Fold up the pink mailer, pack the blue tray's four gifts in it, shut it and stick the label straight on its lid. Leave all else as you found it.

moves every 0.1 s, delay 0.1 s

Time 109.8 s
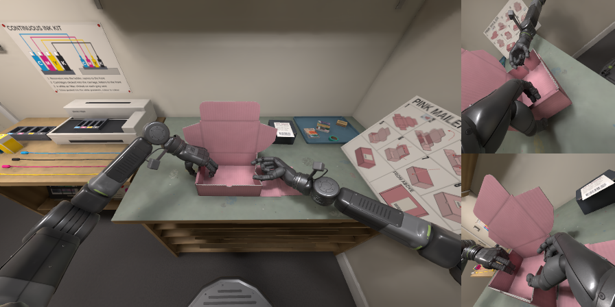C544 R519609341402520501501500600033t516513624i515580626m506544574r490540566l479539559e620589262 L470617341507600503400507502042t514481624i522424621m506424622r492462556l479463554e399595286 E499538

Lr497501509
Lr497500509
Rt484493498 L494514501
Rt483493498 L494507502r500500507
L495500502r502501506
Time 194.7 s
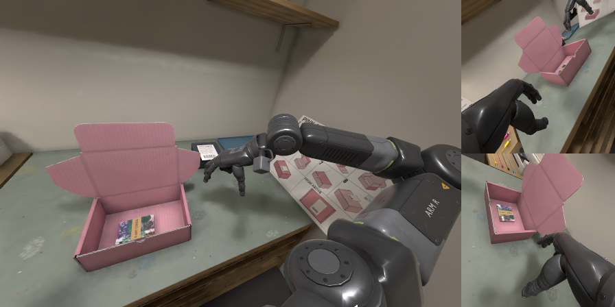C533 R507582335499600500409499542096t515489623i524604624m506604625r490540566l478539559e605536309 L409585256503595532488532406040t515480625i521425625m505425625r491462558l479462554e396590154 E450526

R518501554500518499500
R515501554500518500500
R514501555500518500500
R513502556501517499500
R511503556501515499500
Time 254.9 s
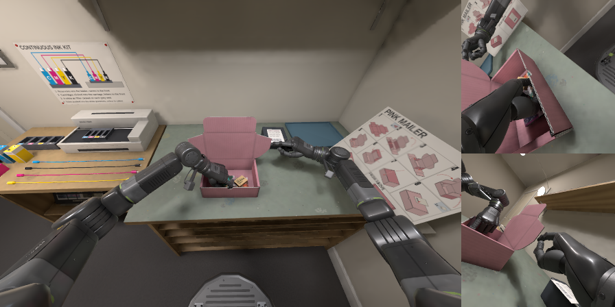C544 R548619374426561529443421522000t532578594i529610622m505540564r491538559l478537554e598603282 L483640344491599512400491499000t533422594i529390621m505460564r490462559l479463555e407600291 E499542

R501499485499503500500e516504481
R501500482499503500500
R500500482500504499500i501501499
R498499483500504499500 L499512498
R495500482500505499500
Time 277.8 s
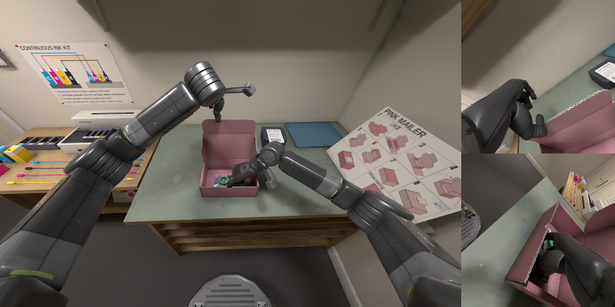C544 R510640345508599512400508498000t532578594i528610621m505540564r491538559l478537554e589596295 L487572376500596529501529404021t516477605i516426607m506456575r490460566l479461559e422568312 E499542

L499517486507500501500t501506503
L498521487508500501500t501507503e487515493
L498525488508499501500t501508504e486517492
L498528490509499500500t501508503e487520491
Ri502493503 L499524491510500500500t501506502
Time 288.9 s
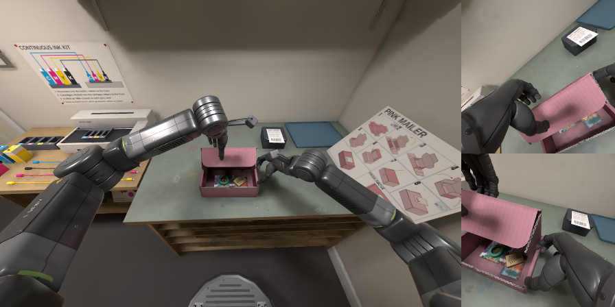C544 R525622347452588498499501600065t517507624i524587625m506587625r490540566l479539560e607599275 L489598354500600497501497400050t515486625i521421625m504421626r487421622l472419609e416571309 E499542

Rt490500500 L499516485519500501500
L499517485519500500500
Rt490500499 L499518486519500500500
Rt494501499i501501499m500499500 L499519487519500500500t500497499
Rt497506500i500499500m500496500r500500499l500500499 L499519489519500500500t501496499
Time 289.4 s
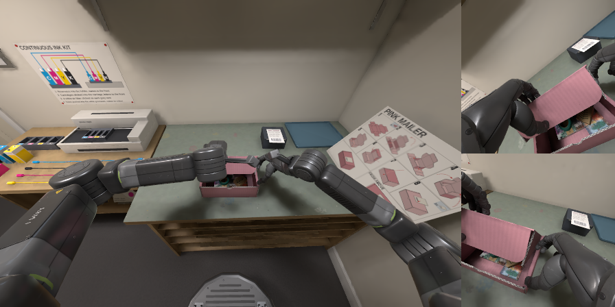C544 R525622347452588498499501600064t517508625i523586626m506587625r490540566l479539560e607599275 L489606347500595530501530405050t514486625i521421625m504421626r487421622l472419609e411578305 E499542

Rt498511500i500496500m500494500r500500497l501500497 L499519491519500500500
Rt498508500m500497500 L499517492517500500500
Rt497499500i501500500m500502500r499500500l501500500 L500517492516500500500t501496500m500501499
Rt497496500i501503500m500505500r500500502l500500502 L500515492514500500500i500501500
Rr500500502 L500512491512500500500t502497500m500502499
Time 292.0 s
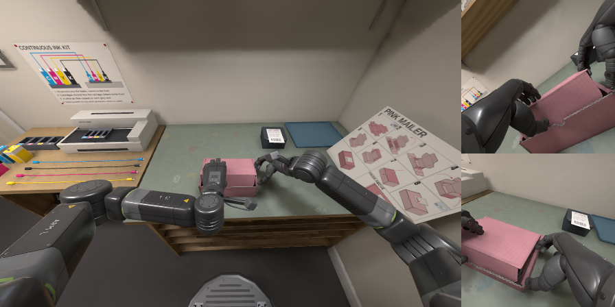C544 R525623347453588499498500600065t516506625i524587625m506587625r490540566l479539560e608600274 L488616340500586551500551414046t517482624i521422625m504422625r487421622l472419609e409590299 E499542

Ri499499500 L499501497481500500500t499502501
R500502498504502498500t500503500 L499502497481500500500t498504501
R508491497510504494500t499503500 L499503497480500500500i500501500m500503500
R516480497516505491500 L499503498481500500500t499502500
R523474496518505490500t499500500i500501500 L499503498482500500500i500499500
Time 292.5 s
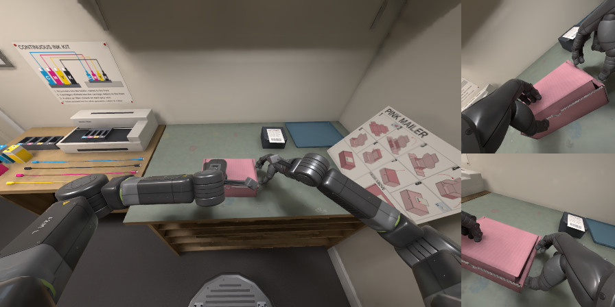C544 R528621346457590508501492600063t516508625i523586625m506587625r490540566l479539560e609599272 L489618337500598518500518402047t515484625i521424625m504422625r487421622l472419609e410587300 E499542

R525476497518505491500t499499500 L499505498484500500500i500498500
R524479501518505491500t500498500 L499505499486500500500
R521485508517505491500 L500506499490500500500e502497502
R519493517517505491500 L499507499495500500500m499500500
R517499524517505491500 L499506499498500500500m500498500
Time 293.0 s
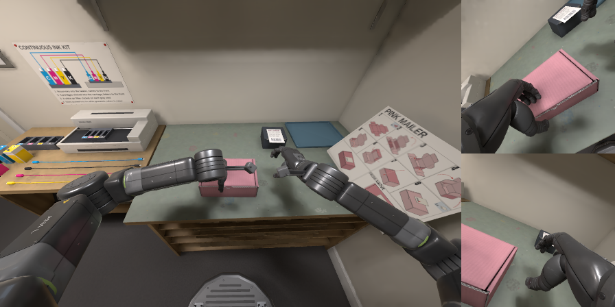C544 R541610350474588540506460592065t515507625i523587625m506587625r490540566l479539560e615597265 L489621336500600494500494400047t515485624i521421625m504424625r487421622l472419609e411586302 E499542

R516502526516505491500
R516503528517505490500e492512498 L499496499501503499500i499500500
R516504529517505491500e490513499 L499486499503510498500i499500500m500499500
R515504529517505491500e488516499 L498477500505516497500
R515503528517505491500e485518499 L496475501506518497500
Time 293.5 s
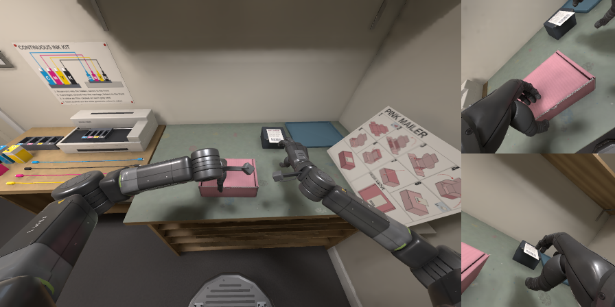C544 R550612365492575565504435576065t515507625i523587625m506587625r490540566l479539560e612602263 L489619336501600496490496401049t515485624i521421625m504422625r487421622l472419609e409585301 E499542

R512502523515505492500e486516499 L492479504505518497500
R507501511e491510499 L488486508505518497500
Re497504499 L484491512505518497500i501500500
R499499499 L481496514505517497500
L479497516505517496500
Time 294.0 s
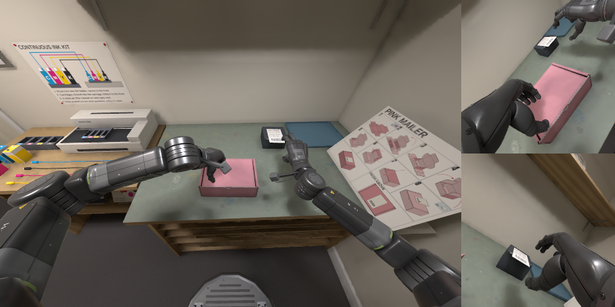C544 R555612373502564577502423564065t515507625i523587625m506587625r490540566l479539560e607608262 L484611340506600504459506409049t515485624i521421625m504421625r487421622l472419609e397580296 E499542

L479498517505518496500
L479499517505518497500
L479499517505518497500
L479498517506518496500
L479498517506517496500
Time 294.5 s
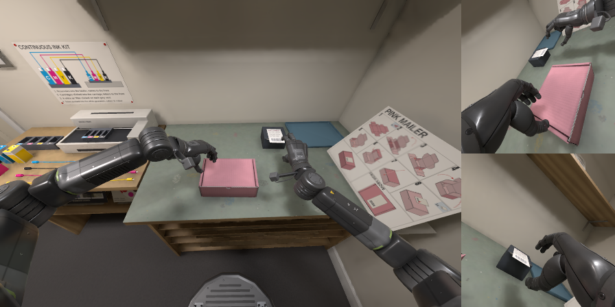C544 R555612373502564577502423564065t515507625i523587625m506587625r490540566l479539560e607608263 L473610350514599509433516428049t515485624i521421625m504421625r487421622l472419609e385577287 E499542

L479499516505517497500
L479499517505518497500
L483498514505515497500
L491498507
hold
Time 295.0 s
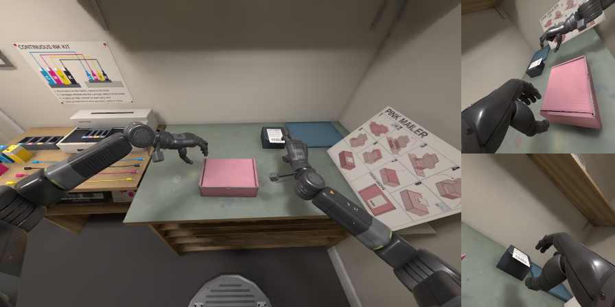C544 R555612373502564577502423564065t515507625i523587625m506587625r490540566l479539560e608608262 L464610358523596513417526451049t515485624i521421625m504421625r487421622l472419609e382576283 E499542

hold
hold
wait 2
R501499499 L501499499
hold
hold
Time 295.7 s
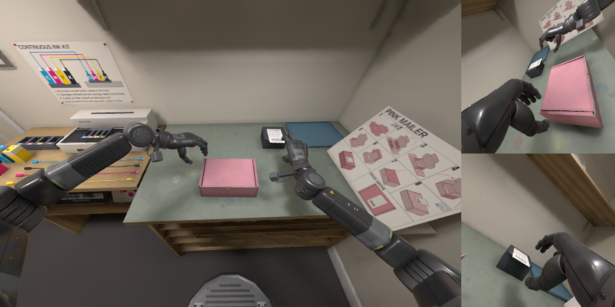C544 R555612373502564577502423564065t515507625i523587625m506587625r490540566l479539560e608608262 L464610358523597513416526452049t515485624i521421625m504421625r487421622l472419609e382577283 E499542

hold
R501507511t500504500i500495500m500495500
R501515523t500510500i500490500m500489500
R501519529t500511500i501488500m500488500 L500499500
R501518529t500511500i500490500m500493500
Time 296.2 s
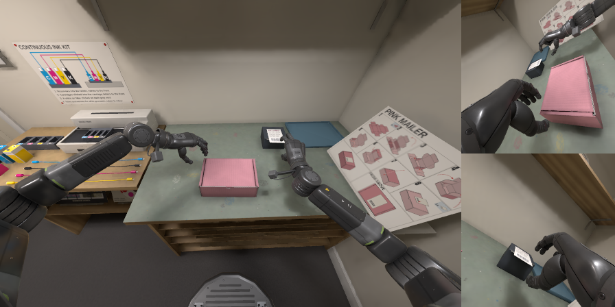C544 R556617380502564577502423564052t515513625i523580625m506580625r490540566l479539560e605609265 L464610358523597513416526452049t515485624i521421625m504421625r487421622l472419609e382577284 E499542

R501516528t500503500i500495500m500495500e484504516
R501513526t500503500i500497500
R501509521i500498500
R500504515t500510498i500494499m500495499r500500498l500500498
R500500513t500502500i500499500m500499500r500500499l501500500
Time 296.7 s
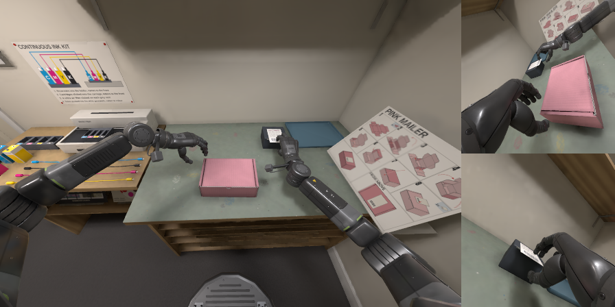C544 R556624393502564577502423564037t515520625i524572625m506573625r490540566l479539560e596612272 L464610358523597513416526452049t515485624i521421625m504421625r487421622l472419609e382576283 E499542

R500499513i500502500m500501500r500500501
R501500514r500500501l500500501
R501499513t500498500
R501499507
R501498502
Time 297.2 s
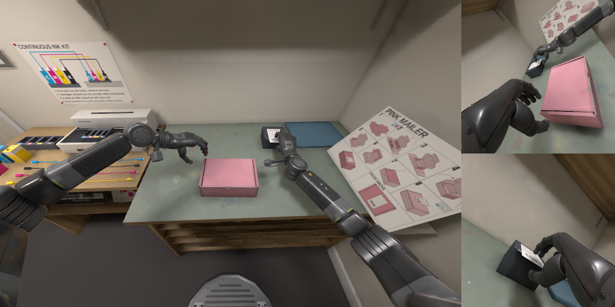C544 R556625400502564577502423564036t515522624i524572625m506573625r490540566l479539560e592611277 L464610358523597513416526452049t515485624i521421625m504421625r487421622l472419609e382576283 E499542

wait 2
Rt500505500i500495500m500495500
hold
Rt500505500i500495500
Rt500504500i500495500m500495500
Rt500504500i500495500
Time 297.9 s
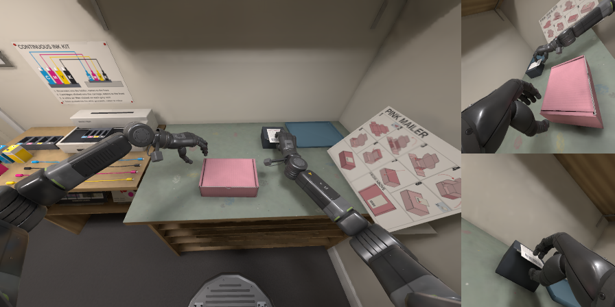C544 R556625401502564577502423564027t515526624i524568625m506568625r490540566l478539560e591611278 L464610358523597513416526452049t515485624i521421625m504421625r487421622l472419609e382576283 E499542

R500499499t500504500i500495500m500495500
Rt500504500i500495500m500495500
Rt500504500i500495500m500495500
Rt500504500i500495500m500495500
Rt500504500i500495500m500495500
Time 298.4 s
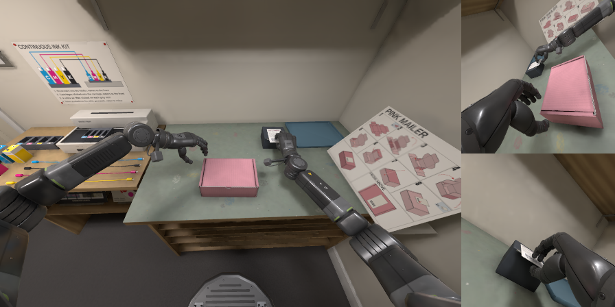C544 R556625401502564577502423564013t515532624i524560625m506561625r490540566l478539560e591611278 L464610358523597513416526452049t515485624i521421625m504421625r487421622l472419609e382576283 E499542

Rt500504500i500495500m500495500
Rt499504500i500494500m500495500
Rt500501500i500499500m500499500
Rt500506498i499497498m500497498r500500499l500500499
Rt501512496i498495498m500495497r500500497l501500497
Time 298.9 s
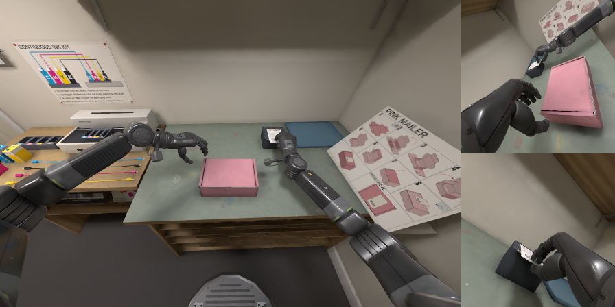C544 R556624401502564577502423564005t515535625i524554626m506556626r490540566l478539560e591611278 L464610358523597513416526452049t515485624i521421625m504421625r487421622l472419609e382576284 E499542

Rt501515495i498493497m500493496
R500497498t501513495r500500497l501501497
R500494496t501511496i499492497m499491496r500500497l501500497
R500486492t501508497i498491496l500500498
R500475488r500500497l500500498e518487499
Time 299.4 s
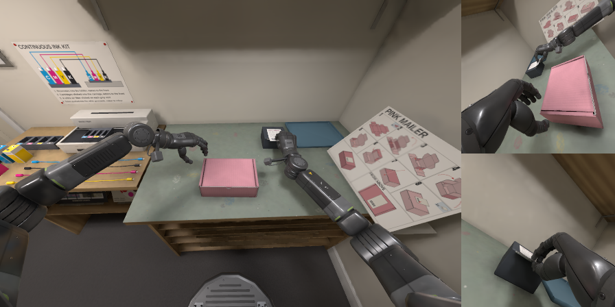C544 R556623400502564577502423564000t515541623i524555626m507555625r490540562l479540556e592611278 L464610358523597513416526452049t515485624i521421625m504421625r487421622l472419609e382576283 E499542

R500468483t501508497i498493497r500500497l500500498
R500469482i499494498m500496498l500501498
R499478486
R499489494r500501498l500501498
R500497499
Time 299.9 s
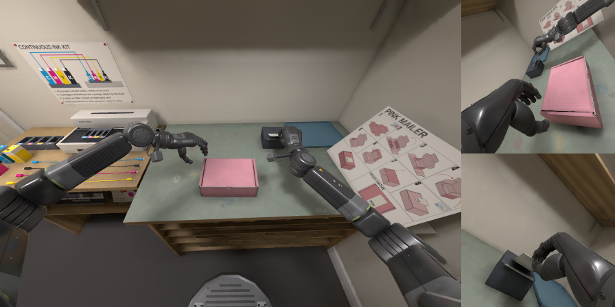C544 R556610394502564577502423564000t515541623i523552625m506552624r490540558l479540553e600605276 L464610358523596513416526452049t515485624i521421625m504421625r487421622l472419609e382576284 E499542

R500498499
Rr499501499l500501499
hold
Lt515494501i500489500m500495501r500499500
Rr500502500 Lt542472493i502468495m500479502r500488501l499496499
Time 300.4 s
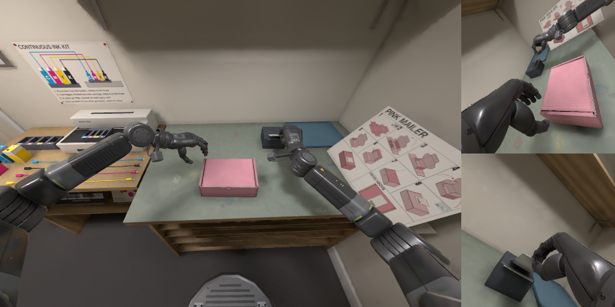C544 R556610393502564577502423564000t515541623i523552625m506552624r490541556l478542551e601605276 L464610358523597513416526452049t515485624i521421625m504421625r487421622l472419609e382576283 E499542

Lt552449477i504450483m500456497r498472499l495485496
Lt536434460i504453476m500440482r497453489l492475490
Lt504437455i503473482m501454480r496450477l490466480
Lt486458470i501488490m501475484r497470483l493476484
Lt491483486i501494495r499488491
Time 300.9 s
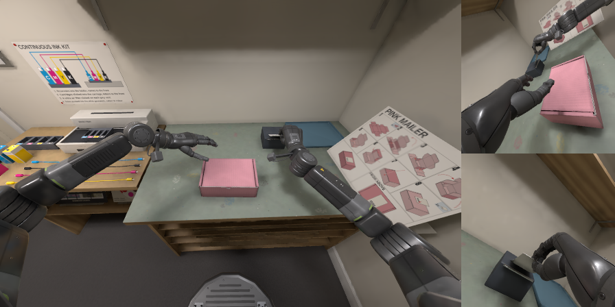C544 R556610393502564577502423564000t515541623i523552625m506552624r490543556l478542551e601605276 L464610358523597513416526452040t572417588i526365604m504359613r484373612l464393599e382576283 E499542

Lt496499501i497507507m500503503r499496497l499495495
Lt498515511i491537524m499542519r500516510l500504503
Lt488528514i491569527m500588504r504569514l505541516
Lt475539508i496580513m502593467r507596481l514575498
Lt468542496i499552502m502558449r506575454l516571468
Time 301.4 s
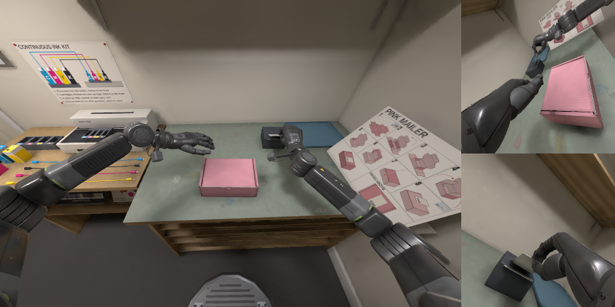C544 R556610393502564577502423564000t515541623i523552625m506552624r490543556l478542551e601605276 L464610358523597513416526452000t556412586i518395624m504398626r484385617l462391597e382576283 E499542

Lt476530493i501526496r504532455l505540459
Lt486517494i500508498r501505479l505509475
Lt493505496i500505498r500501493l503500493
R500496497 Lt497502498i500503499r500499495l501499495
R500481488 L500499499500501501500t498501499
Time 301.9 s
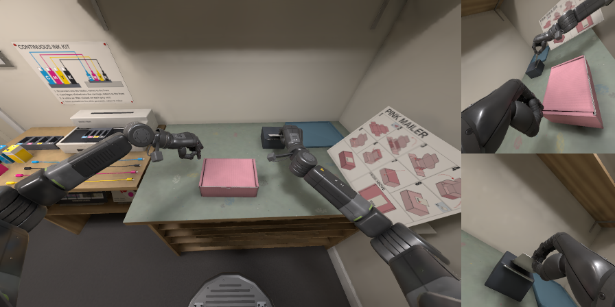C544 R556610393502564577502423564000t515541623i523552625m506552624r490543556l478542551e601605276 L464610358523597513416526452000t523454582i517451625m506456575r490460570l477462564e382576283 E499542

R499465478 Li500501500
R491460470501499499500e518485496 Li500501500
R481468467501499499500e510491497
R469482467503499500500e496505498
R460494469505499500500e484517499
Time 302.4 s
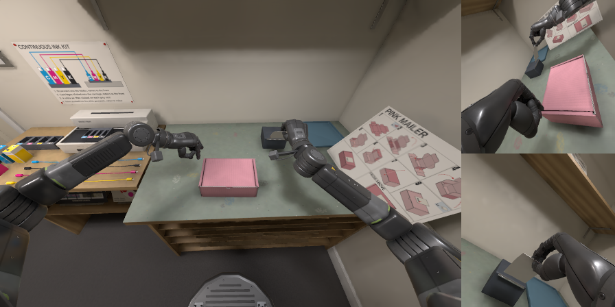C544 R552596382502563578501422563000t515541623i523552625m506552624r490543556l478542551e607600274 L464610358522597513416525452000t521455581i517452625m506456575r490459566l477461559e382576284 E499542

R454502470505499500500e477524500
R455502471505499500500e474524500
R455503471505499500500e472524499
R455503470506499500500e470523498
R455503470506499500500e469522498 L500498499
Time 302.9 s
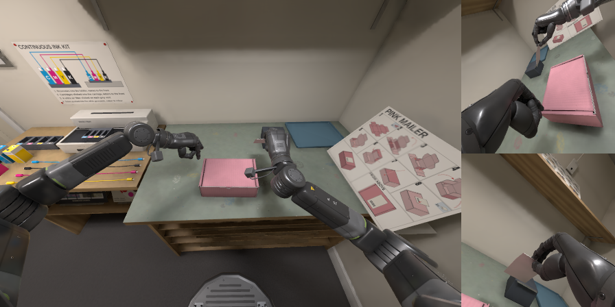C544 R530595367500556583500417556000t515541623i523552625m506552624r490543556l478542551e596611274 L464610358522597512416525452000t521455581i517452625m506456575r490459566l478461559e382576284 E499542

R456503471505499500500e468520497
R455502470505499500500e466519497
R458505471505499500500e467518494
R467517475504499500500e476516489
R478528480503499500500e486513484
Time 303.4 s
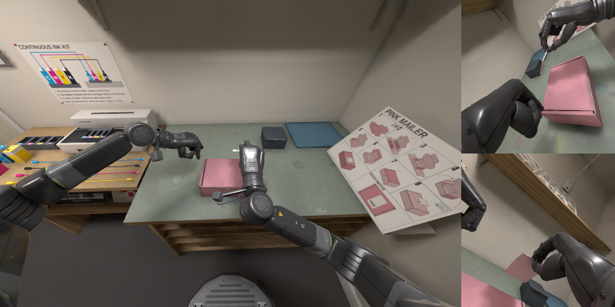C544 R507597352499548588499412548000t515541623i523552625m506552624r490543556l478542551e579622272 L464610358522597513416525452000t521455581i517452625m506456575r490459566l478461559e382576284 E499542

R489529485e496509485
R497523489
R501519491
R502519491
R501520491
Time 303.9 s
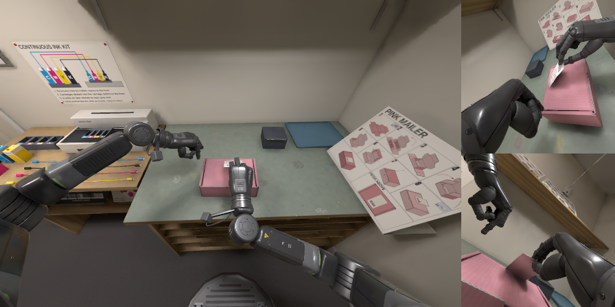C544 R501610345498546589498411545000t515541623i523552625m506552624r490543556l478542551e576626265 L464610358522597513416526452000t521455581i517452625m506456575r490459566l478461559e382576284 E499542

R501518492
R501511495
hold
hold
hold
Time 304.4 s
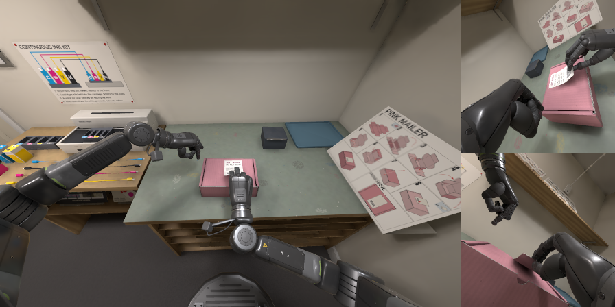C544 R501617342498546589498411546000t515541623i523552625m506552624r490543556l478542551e577628261 L464610358522597513416526452000t521455581i517452625m506456575r490459566l478461559e382576284 E499542

hold
hold
L502499499
hold
hold
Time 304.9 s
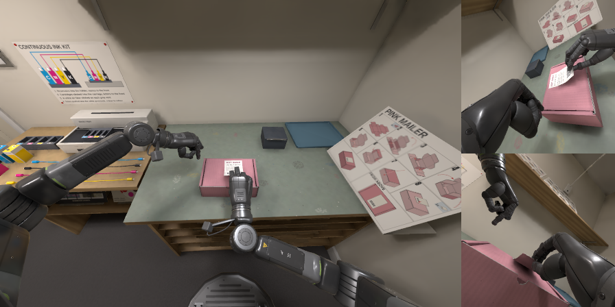C544 R501617342498546589498411546000t515541623i523552625m506552624r490543556l478542551e577628261 L464610358522597513416526452000t521455581i517452625m506456575r490459566l478461559e382576284 E499542

hold
R500499499500502500500
R498499498500503500500
hold
R499499499500501500500
hold
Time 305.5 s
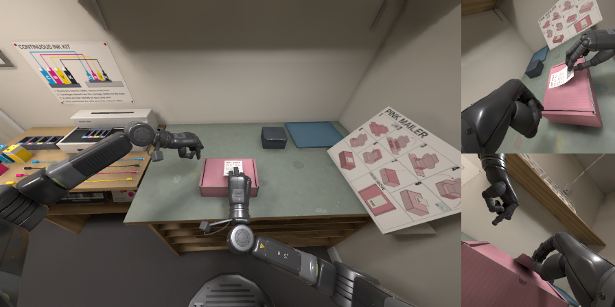C544 R500617341501546589499411546000t515541623i523552625m506552624r490543556l478542551e575628261 L464610358522597513416526452000t521455581i517452625m506456575r490459566l478461559e382576284 E499542

hold
hold
L521503502e510500511
R501499499 L542506505e522503521
L553508506e529506525
L552509505e531507524
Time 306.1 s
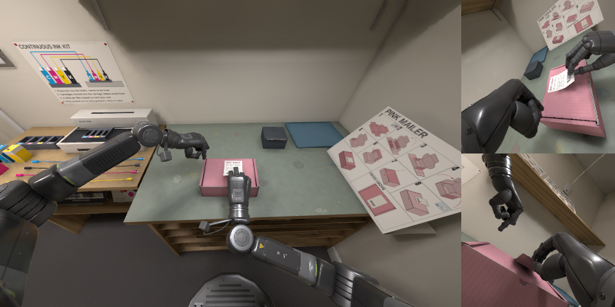C544 R500617342501546589500411546000t515541623i523552625m506552624r490543556l478542551e574629261 L473611359522597512416526452000t521456581i517452625m506456575r490459566l478461559e387577289 E499542

L551509505501500500500e533507523
L548509505e533506520
L538513503
L524518501
L511516500
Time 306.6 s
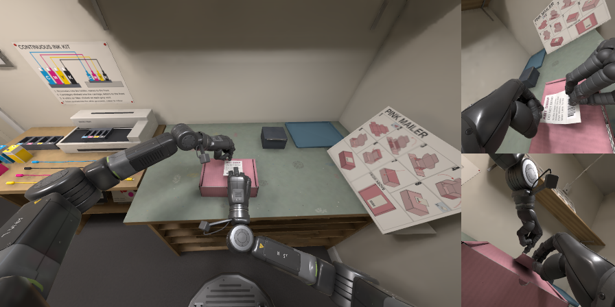C544 R500617341501546589500411546000t515541623i523552625m506552624r490543556l478542551e574629261 L497617362522597513416525453000t521456581i517452625m506456575r490459566l478461559e403580299 E499542

L503511500
L500509499
L500510499
hold
hold
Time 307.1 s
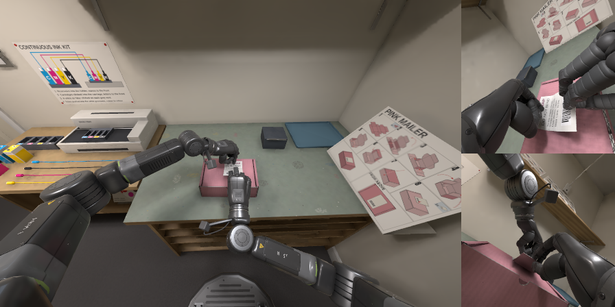C544 R500617342501546589500411546000t515541623i523552625m506552624r490543556l478542551e574629261 L500622363523596514416527453000t521456581i517453624m506456575r490459566l478461559e406584300 E499542

Rt501506498i500496498
Rt500502500i500499500m500499500 Li500498501
Rt500499500i500501500m500501500
Rt500499500m500502500
Rt500498500i500502500m500502500
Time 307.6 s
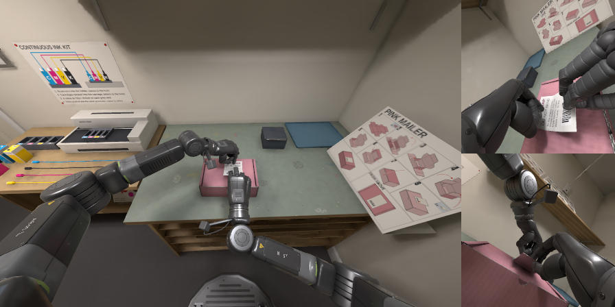C544 R500617342501546589500411546000t515540623i523553625m507553624r490543556l478542551e574629261 L500622363523596514416527453000t521456581i518453624m506456575r490459566l478461559e406584300 E499542

Rt500498500i500503500m500503500 Li499498501
Rt500493500i500508500m500507500r500499501l500499501
Rt500491500i500508500m500508500r500500503
Rt500490501m500506501r500498506l501498505 Li499497501
Rt500492501i500503501m500503501r500499503l501499504
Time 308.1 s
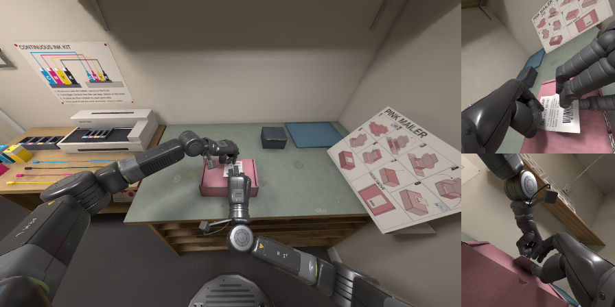C544 R500617342501546589500411546012t515533623i523560625m506560624r490542557l478541551e574629261 L500622363523596514416527453000t521456581i517453624m506456575r490459566l478461559e406584300 E499542

Rr500497504l501498504
Rr500498503l501498503 L500509499
Rl501499503 Li499497501
Rt500501500r500500502l500500502
Rm500501500
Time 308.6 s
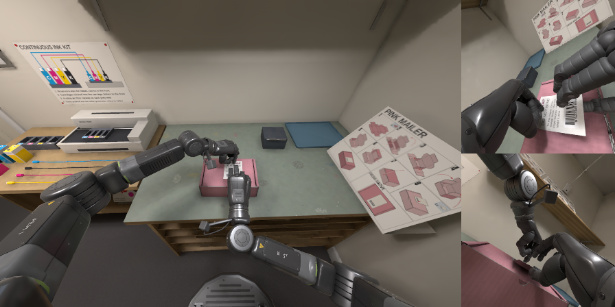C544 R500617342501546589500411546022t515525624i523563626m506562625r490539564l479538558e574629261 L500622363523596514416527453000t521456581i517453624m506456575r490459566l478461559e406584300 E499542

Rt500502500r500501501l500501501 Li499496501
Rt500502500r500501501
Rt500502500
R501500502t500502500r500500501 Li499495502
hold
